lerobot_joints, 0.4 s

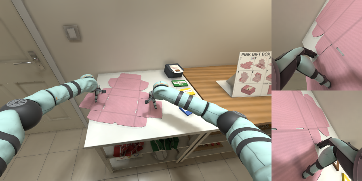R joints 53 42 -51 87 58 -84 69, 579 -197 872, -4 -14 -99, 99 9 -5, 81, tips 13 -10 103, 18 89 104, 3 91 104. L joints 80 29 -85 45 78 -55 54, 682 165 872, -4 14 -99, -99 8 5, 81, tips 13 10 103, 18 -89 104, 2 -91 104. Torso joints 278. Base. Head -8 38. Camera 122 -13 1413, 73 -11 -68, -14 -99 1
{"right_j1.pos": 53.1, "right_j2.pos": 42.1, "right_j3.pos": -50.9, "right_j4.pos": 87.4, "right_j5.pos": 57.9, "right_j6.pos": -83.9, "right_j7.pos": 68.9, "right_grip.pos": 100, "right_thumb_x.pos": 12.6, "right_thumb_y.pos": -10.4, "right_thumb_z.pos": 103.3, "right_index_x.pos": 17.7, "right_index_y.pos": 89.5, "right_index_z.pos": 104.1, "right_middle_x.pos": 2.7, "right_middle_y.pos": 90.7, "right_middle_z.pos": 104.3, "left_j1.pos": 79.6, "left_j2.pos": 28.9, "left_j3.pos": -84.7, "left_j4.pos": 45.5, "left_j5.pos": 78.3, "left_j6.pos": -54.5, "left_j7.pos": 54.2, "left_grip.pos": 100, "left_thumb_x.pos": 12.7, "left_thumb_y.pos": 10.3, "left_thumb_z.pos": 103.3, "left_index_x.pos": 17.7, "left_index_y.pos": -89.5, "left_index_z.pos": 104.1, "left_middle_x.pos": 2.3, "left_middle_y.pos": -90.6, "left_middle_z.pos": 104.2, "t1.pos": 278.5, "forward.pos": 0.0, "left.pos": 0.0, "turn_left.pos": 0.0, "pan.pos": -8.0, "tilt.pos": 37.7}

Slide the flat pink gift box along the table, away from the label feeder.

{"right_j1.pos": 51.2, "right_j2.pos": 43.7, "right_j3.pos": -51.3, "right_j4.pos": 91.8, "right_j5.pos": 58.5, "right_j6.pos": -84.2, "right_j7.pos": 68.3, "right_grip.pos": 96, "right_thumb_x.pos": 12.6, "right_thumb_y.pos": -10.3, "right_thumb_z.pos": 103.3, "right_index_x.pos": 17.8, "right_index_y.pos": 89.0, "right_index_z.pos": 104.3, "right_middle_x.pos": 3.4, "right_middle_y.pos": 89.6, "right_middle_z.pos": 105.3, "left_j1.pos": 79.0, "left_j2.pos": 39.7, "left_j3.pos": -89.0, "left_j4.pos": 66.8, "left_j5.pos": 73.1, "left_j6.pos": -54.4, "left_j7.pos": 62.8, "left_grip.pos": 98, "left_thumb_x.pos": 12.7, "left_thumb_y.pos": 10.3, "left_thumb_z.pos": 103.3, "left_index_x.pos": 17.8, "left_index_y.pos": -89.0, "left_index_z.pos": 104.3, "left_middle_x.pos": 4.5, "left_middle_y.pos": -88.1, "left_middle_z.pos": 106.1, "t1.pos": 277.7, "forward.pos": -0.1, "left.pos": 0.0, "turn_left.pos": 0.0, "pan.pos": -8.1, "tilt.pos": 37.6}
